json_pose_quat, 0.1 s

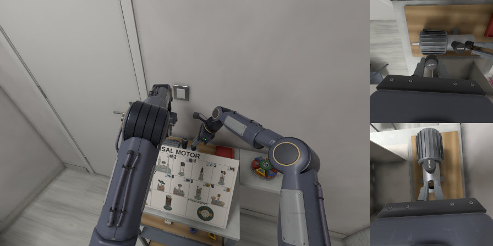R 609 111 151, -1 49 -87, 100 1 0, 13. L 587 256 206, 0 0 -100, -10 -100 0, 30. Base. Camera 57 22 747, 74 19 -64, 25 -97 0
{"right": {"position": [0.609, 0.111, 0.151], "rotation": [0.183, -0.681, -0.686, -0.179], "gripper": 0.013}, "left": {"position": [0.587, 0.256, 0.206], "rotation": [0.001, 0.999, -0.050, -0.002], "gripper": 0.030}, "base": [0.000, 0.000, 0.000]}

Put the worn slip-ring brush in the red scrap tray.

{"right": {"position": [0.608, 0.111, 0.158], "gripper": 0.000}, "left": {"gripper": 0.000}}
